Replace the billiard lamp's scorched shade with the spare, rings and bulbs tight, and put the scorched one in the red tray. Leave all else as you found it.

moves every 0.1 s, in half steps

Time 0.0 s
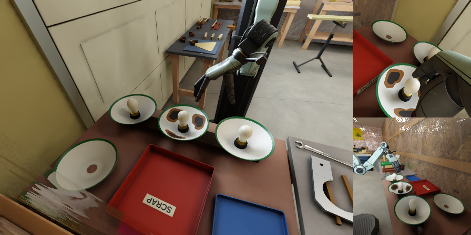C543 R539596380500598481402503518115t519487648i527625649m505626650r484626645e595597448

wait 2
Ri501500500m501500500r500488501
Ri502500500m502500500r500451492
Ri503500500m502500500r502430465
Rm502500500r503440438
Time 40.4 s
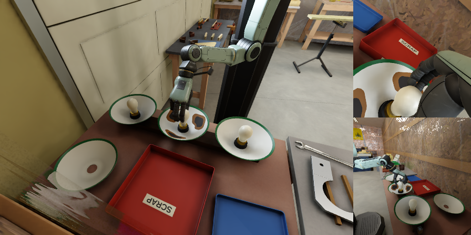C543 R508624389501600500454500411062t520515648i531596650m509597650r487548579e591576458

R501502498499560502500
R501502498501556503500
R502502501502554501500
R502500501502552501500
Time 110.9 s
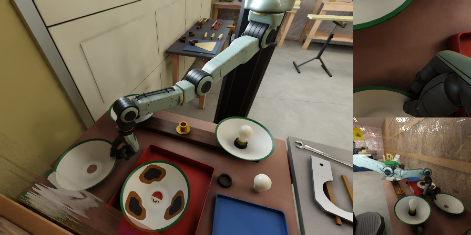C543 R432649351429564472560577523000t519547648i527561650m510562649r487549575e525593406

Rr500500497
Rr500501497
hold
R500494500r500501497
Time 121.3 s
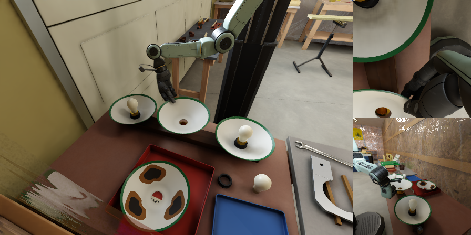C543 R495627416550539423492591541000t518546648i532561650m508563650r486552567e557565459

R497510498
R500512500t507537481i495484492
R500512500
R503512499
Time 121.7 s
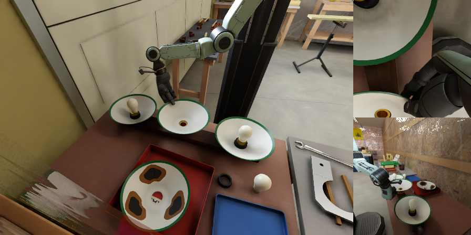C543 R494630415551539423492591541000t517546648i533560650m508563650r486552567e556565459

R501512498t508537482i494486494
R501512498
R501510498
R502512497i493484493
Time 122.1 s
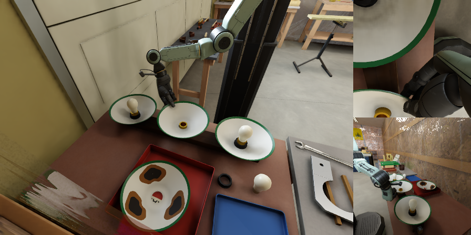C543 R494633415550539423492591541000t518546648i533561650m508563650r486552567e556564458

R501514498
R502516501
R502516501t508537482i495482492m499481490
R500512500
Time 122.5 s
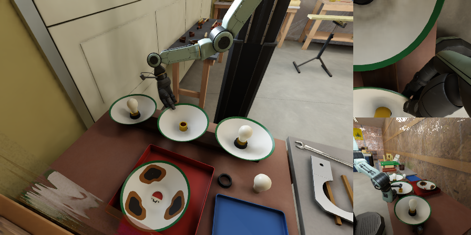C543 R495637414550539423492591541000t518546648i533561650m507563650r486552567e555564458

R500506500
hold
hold
R502500501500500500500t505529487i492488494m500486492
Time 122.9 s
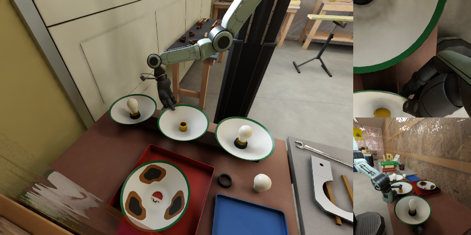C543 R495638414550539423492591541000t519546648i535559650m506562650r486552567e554564458

R499500502t502510497i497496499m500495498
Rt501500500i501500500m501500500
Rt501499500i501500500m501501500
Ri503504501m500501500
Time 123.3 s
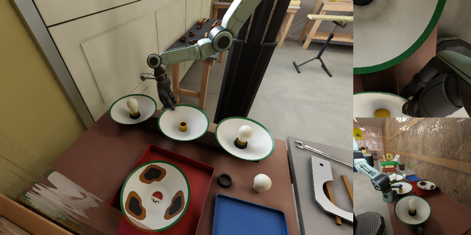C543 R494638415550539423492591541000t519542649i535559650m507563650r486552567e554564458

R502498501500498500500t500501499i501503500m500502500
Rt500499499i502505500m500504500
R501500498t500495500i501511499m500508500r500499504
R501500498t501491500i500521499m501510500r501497507
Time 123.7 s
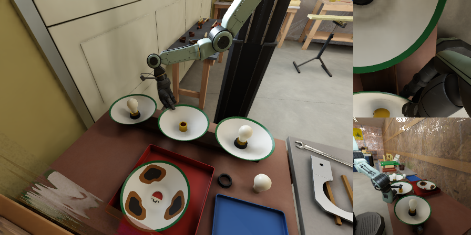C543 R495638415551539424491591541005t519541648i536563651m506568650r486551568e554564458

R499498502t501490500i498518497m501510500r501497509
R494494510500502500500t500495501i497510500r501498508
R487488520t500501500i496499501m501502500
R483484527t500499500i497500501m501503500r500500503
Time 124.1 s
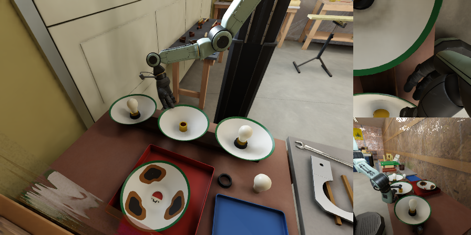C543 R493636417550539423492591541026t519533649i532579650m508577650r487548578e553563459

R483482527505498503500t500495500i498504500m501506500
R487478513516496515500t500491500i500509500m500509500
R496472500524494522500t500489500i500510500m500511500
R501472491528494527500t500489500i500511500m500511500
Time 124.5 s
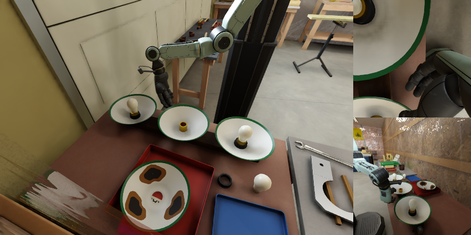C543 R490632421548552429482585550041t519526649i531586650m508586650r487548579e557565458

R503470485532492535500t500489500i500511500m500511500
R506468480533488540500t500490500i500510500m500510500
R510468473536484544500t500494500m500506500
R514466464537480550500
